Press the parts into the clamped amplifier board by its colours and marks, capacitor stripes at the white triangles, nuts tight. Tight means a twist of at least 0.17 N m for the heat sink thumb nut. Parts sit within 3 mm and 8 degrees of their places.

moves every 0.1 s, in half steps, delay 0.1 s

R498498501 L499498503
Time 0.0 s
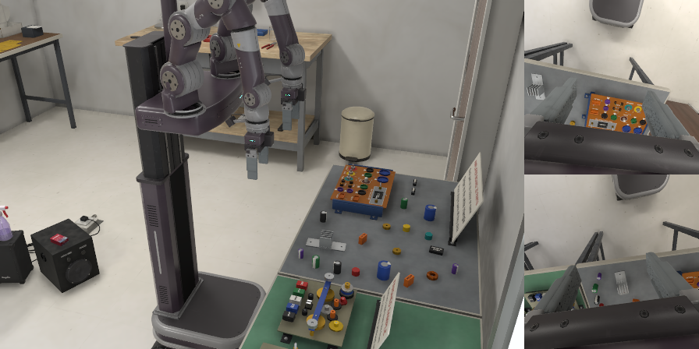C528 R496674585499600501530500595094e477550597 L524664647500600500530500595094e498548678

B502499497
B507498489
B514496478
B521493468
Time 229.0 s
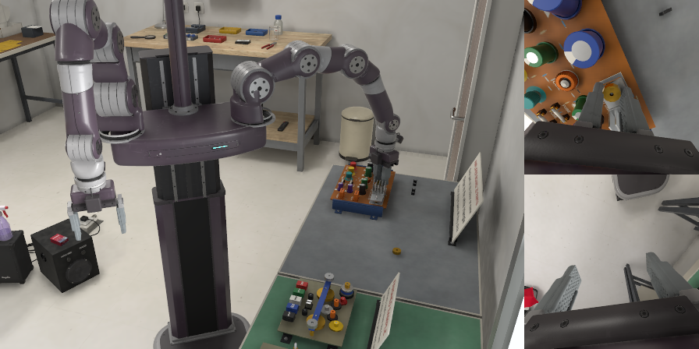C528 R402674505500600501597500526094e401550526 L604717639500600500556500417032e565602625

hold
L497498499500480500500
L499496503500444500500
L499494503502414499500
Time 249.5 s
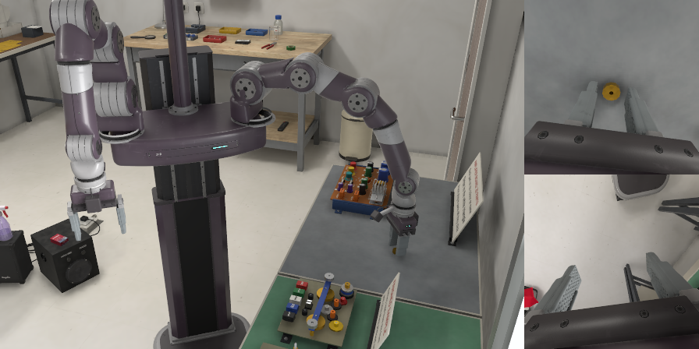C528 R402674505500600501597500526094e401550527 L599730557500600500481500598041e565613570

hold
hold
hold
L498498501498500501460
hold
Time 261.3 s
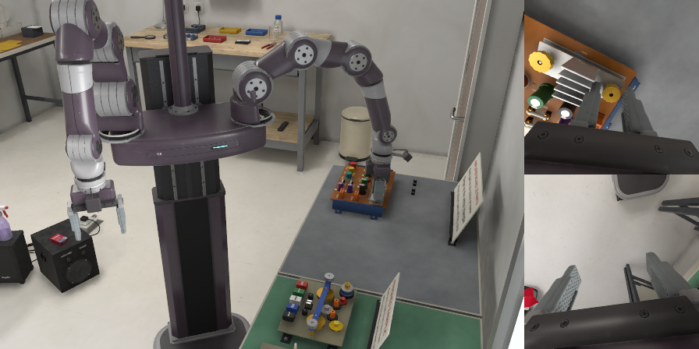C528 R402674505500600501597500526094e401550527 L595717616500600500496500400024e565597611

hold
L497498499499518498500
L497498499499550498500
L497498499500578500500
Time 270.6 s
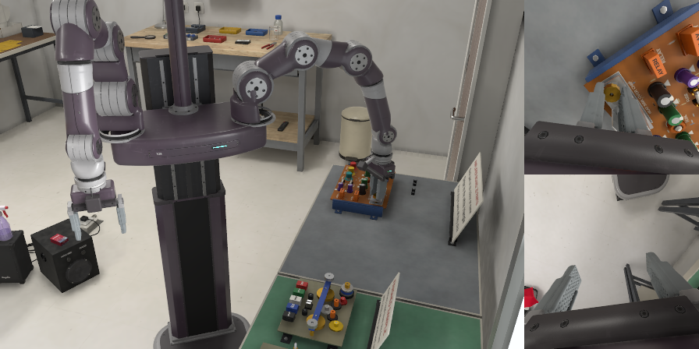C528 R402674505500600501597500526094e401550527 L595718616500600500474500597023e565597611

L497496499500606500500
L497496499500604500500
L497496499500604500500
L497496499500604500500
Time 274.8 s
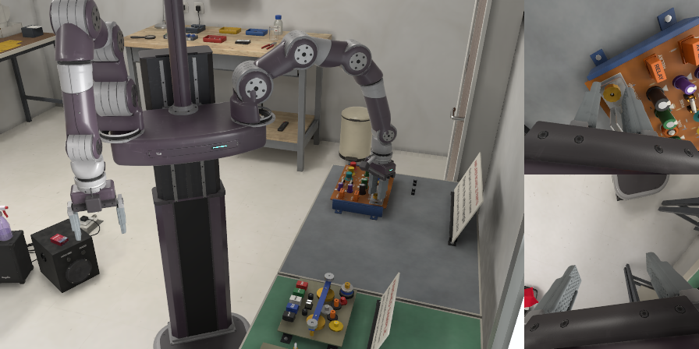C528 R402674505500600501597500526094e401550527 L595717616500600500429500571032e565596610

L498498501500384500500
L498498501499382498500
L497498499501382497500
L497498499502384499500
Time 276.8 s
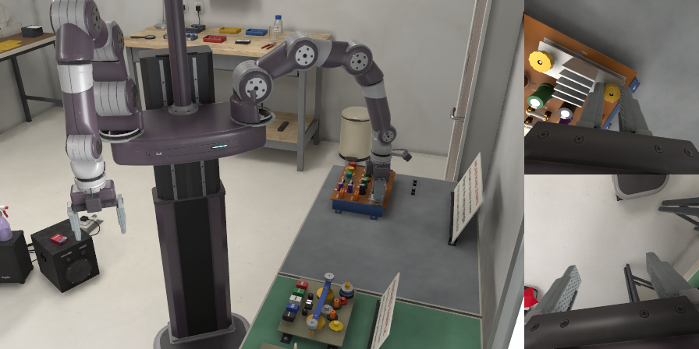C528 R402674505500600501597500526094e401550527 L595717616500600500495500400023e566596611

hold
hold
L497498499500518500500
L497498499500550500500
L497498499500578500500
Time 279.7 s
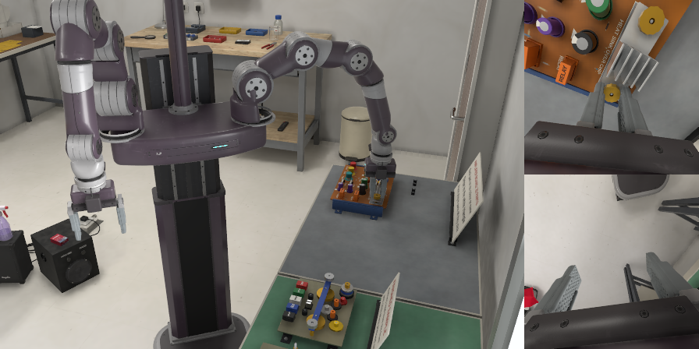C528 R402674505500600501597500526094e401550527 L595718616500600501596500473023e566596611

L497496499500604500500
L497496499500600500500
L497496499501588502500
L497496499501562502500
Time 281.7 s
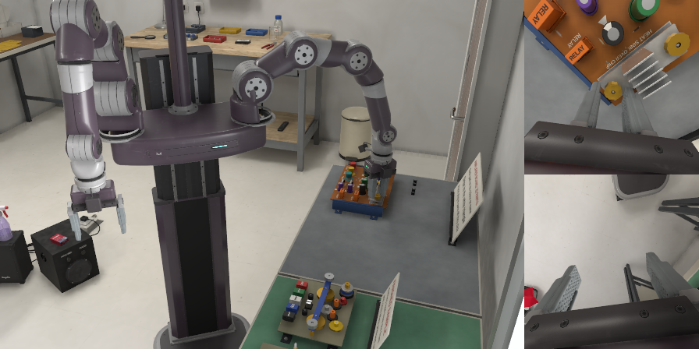C528 R402674505500600501597500526094e401550527 L595717616500600501585500553032e565596610

L498498501500390500500
L497498499500390500500
L497498499500390500500
L497498499502390499500
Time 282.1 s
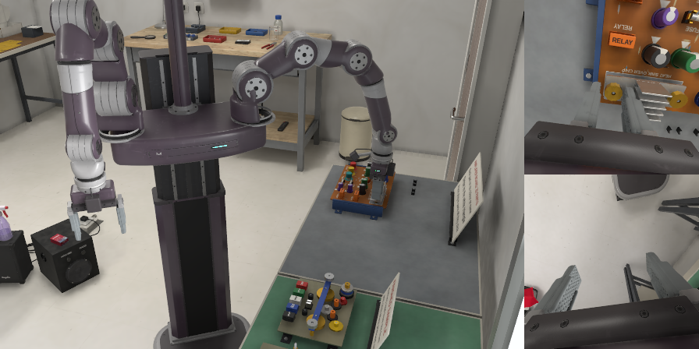C528 R402674505500600501597500526094e401550527 L595717616499600500517500599032e565596610

L497498499502390499500
L498498501500390500500
L498498501499390498500
L498498501501392497500
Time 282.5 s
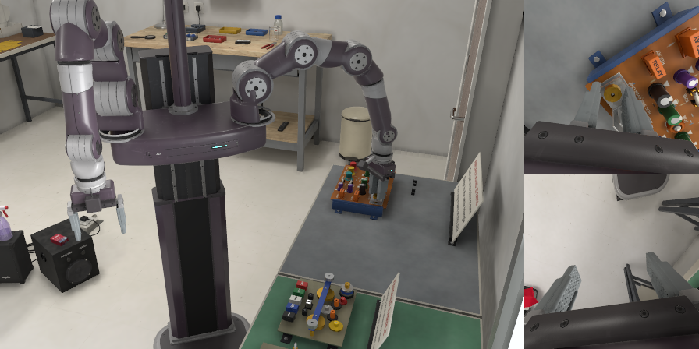C528 R402674505500600501597500526094e401550527 L595717616500600500438500578032e565596611

L498498501500392500500
L497498499500390500500
L497498499502390499500
L500498500502396499500
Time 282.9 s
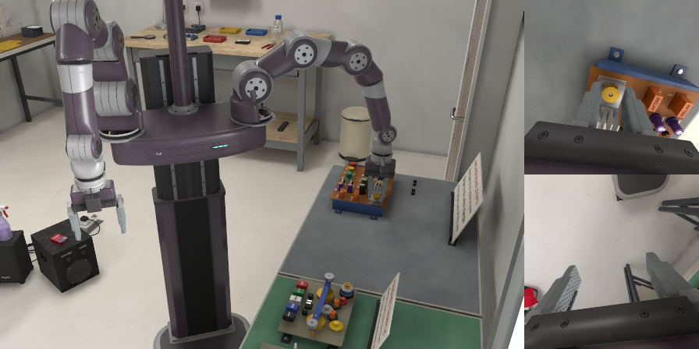C528 R402674505500600501597500526094e401550527 L595717616500600500400500506032e565596610

L499500503499426498500
L500502504499458498500
L499500503500482500500
hold
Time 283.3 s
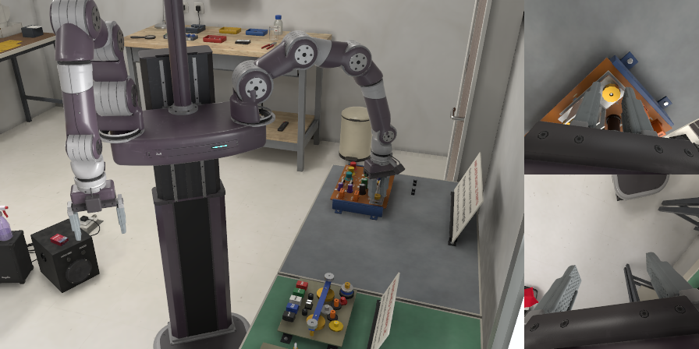C528 R402674505500600501597500526094e401550527 L595717616500600500405500468032e565597611

hold
L497498499500500500468
hold
hold
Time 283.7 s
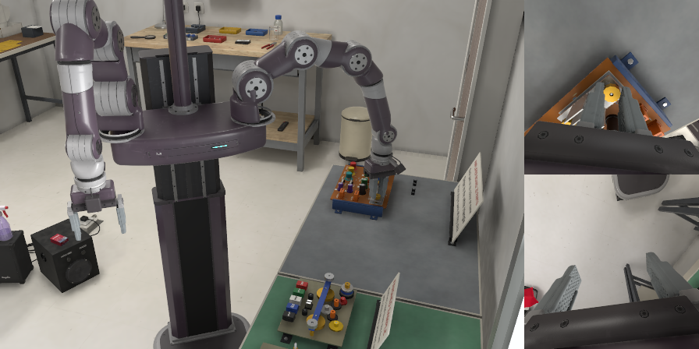C528 R402674505500600501597500526094e401550527 L595717616500600500405500468023e565597611

hold
L498498501500506500500
L498498501500534500500
L498498501500566500500
L498498501500588500500
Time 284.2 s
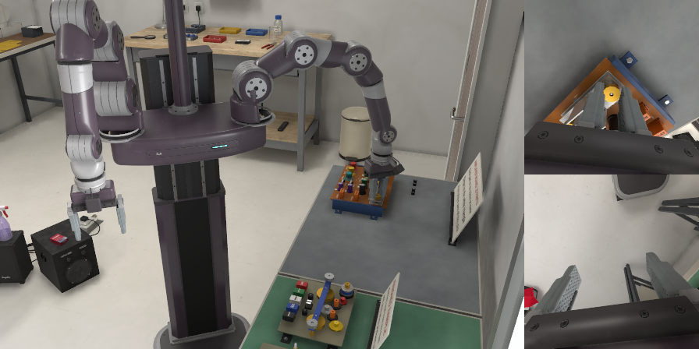C528 R402674505500600501597500526094e401550527 L595717616500600500401500485023e565597611

L498498501500600500500
L498498501500604500500
L498498501498604501500
L498498501498604501500
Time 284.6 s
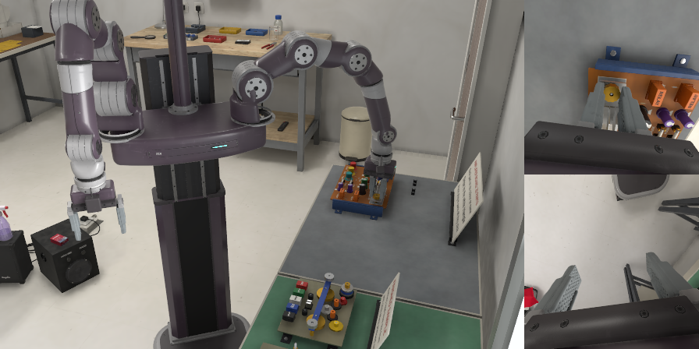C528 R402674505500600501597500526094e401550527 L595717616500600500418500557023e565597611

L498498501500606500500
L498498501499606498500
L498498501499604498500
L500498500500604500500
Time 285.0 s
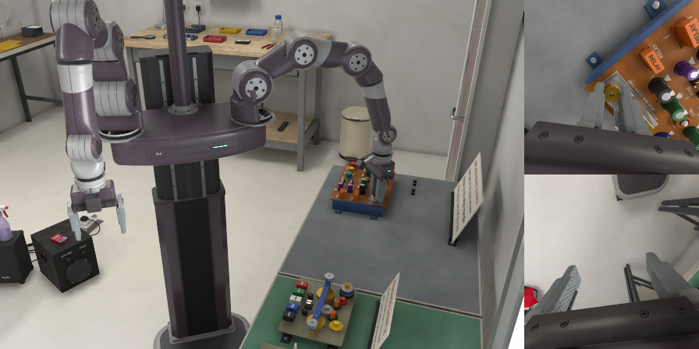C528 R402674505500600501597500526094e401550527 L595717616500600500484500599023e565597611

L499498498500606500500
L499498498500606500500
L499498498500604500500
L499498498498604501500
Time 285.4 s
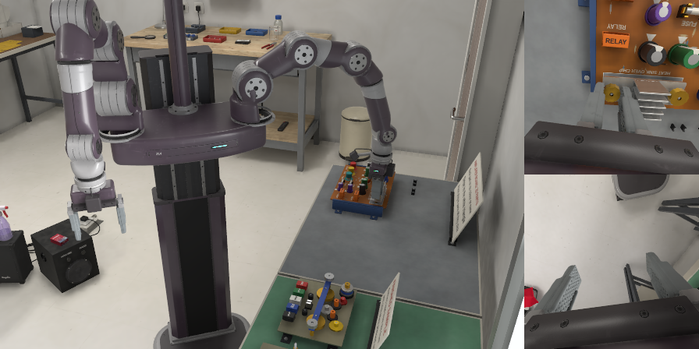C528 R402674505500600501597500526094e401550527 L595717616500600501560500580023e565597611

L499498498498606501500
L497498499498606501500
L497498499500604500500
L497498499500604500500
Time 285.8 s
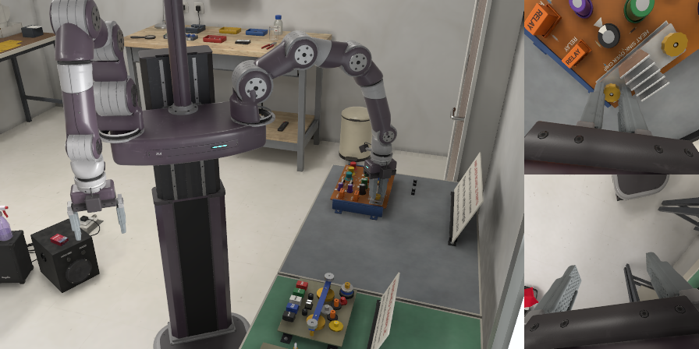C528 R402674505500600501597500526094e401550527 L595717616500600501599500512023e565597611

L497498499498606501500
L497498499498606501500
L497498499500486500500
hold
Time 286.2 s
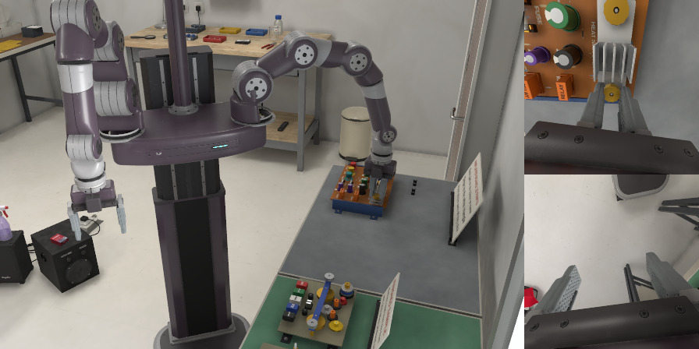C528 R402674505500600501597500526094e401550527 L595718616500600500585500448023e565597611

hold
hold
hold
L498498501500510500500
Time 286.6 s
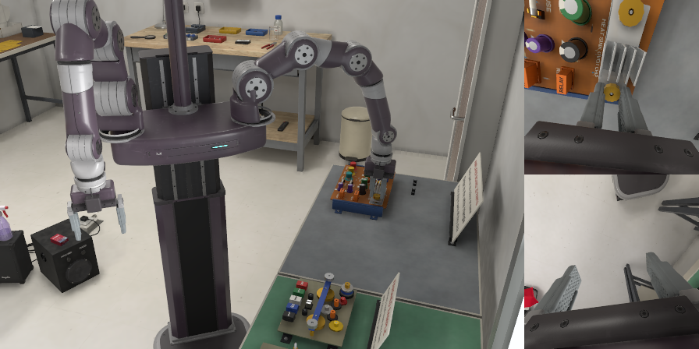C528 R402674505500600501597500526094e401550527 L595718616500600500595500469023e565597611

L498498501500520500500
L498498501500530500500
L497498499500534500500
L497498499500532500500
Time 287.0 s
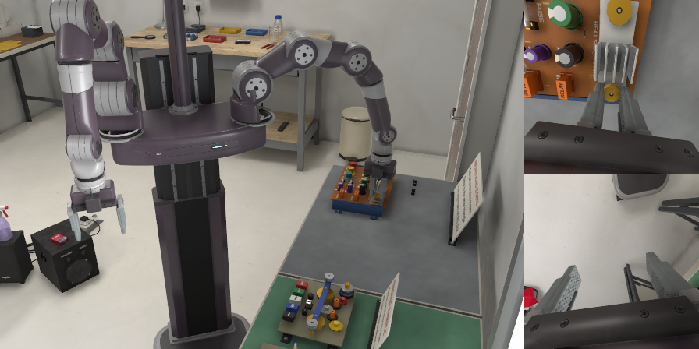C528 R402674505500600501597500526094e401550527 L595718616500600500588500452023e565597611

L497498499500526500500
L497498499500516500500
L498498501500508500500
hold
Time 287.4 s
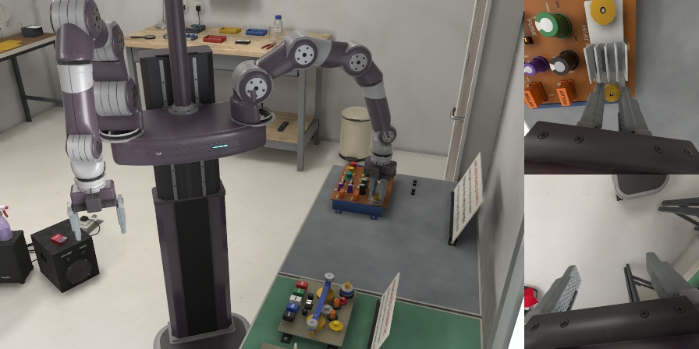C528 R402674505500600501597500526094e401550527 L595718616500600500582500442023e565597611

hold
L498498501500504500527
hold
hold
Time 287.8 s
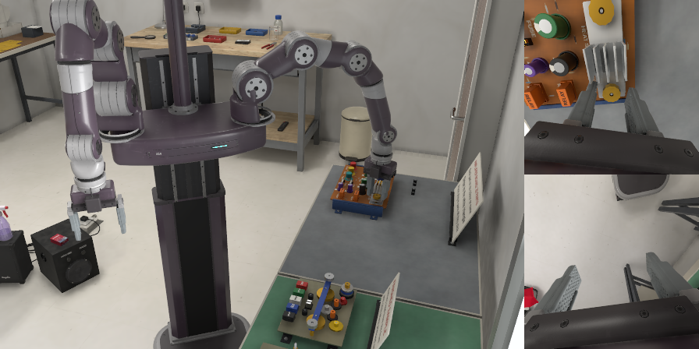C528 R402674505500600501597500526094e401550527 L595718616500600500581500441050e565597611

hold
L497492499
L497486499
L492472498
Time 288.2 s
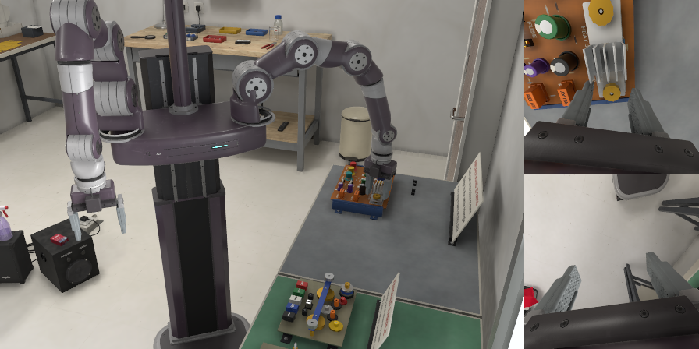C528 R402674505500600501597500526094e401550527 L595716616500600500581500441050e565596611

L481456496
L464444492
L446436490
L426436486
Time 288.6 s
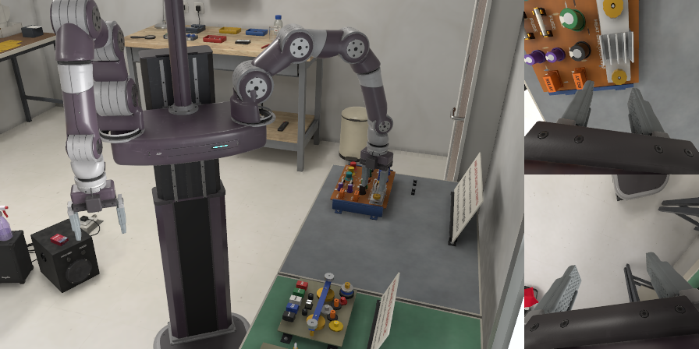C528 R402674505500600501597500526094e401550527 L588705615500600501581500441050e560583610

L413442483
L413456483
L421474484
L437488488
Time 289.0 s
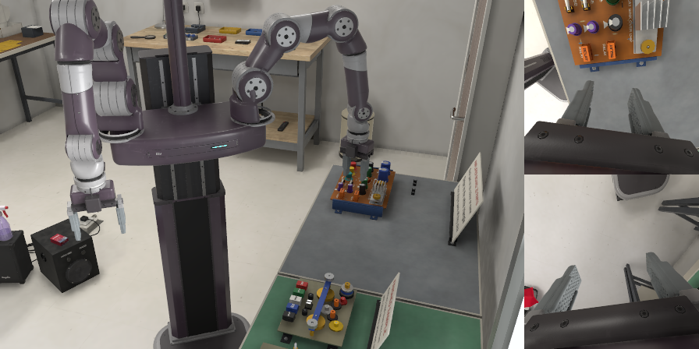C528 R401674505500600501597500526094e401550527 L570695612501600501581500441050e552570608

L459496491
L475498495
hold
hold
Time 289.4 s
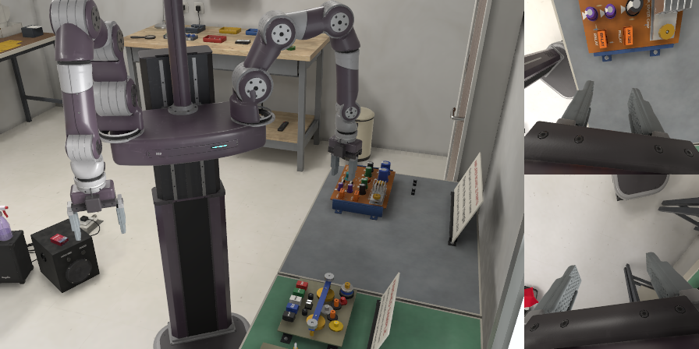C528 R402674505500600501597500526094e401550527 L564695610500600500581500441050e550568608

hold
hold
hold
hold
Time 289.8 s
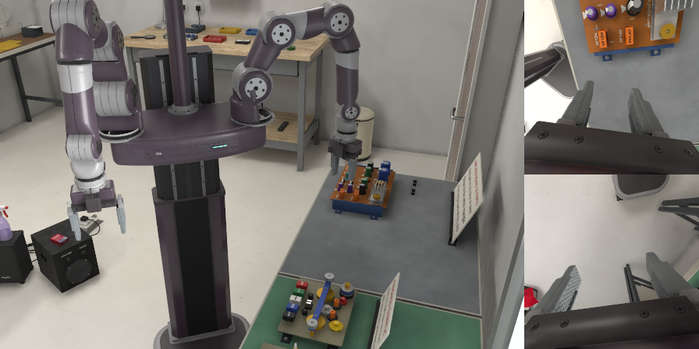C528 R402674505500600501597500526094e401550527 L565695610500600500581500441050e550569608

hold
hold
hold
hold
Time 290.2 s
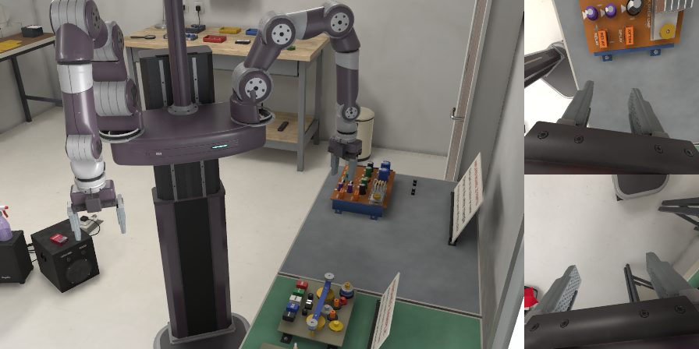C528 R402674505500600501597500526094e401550527 L565695610500600500581500441050e550569608

done
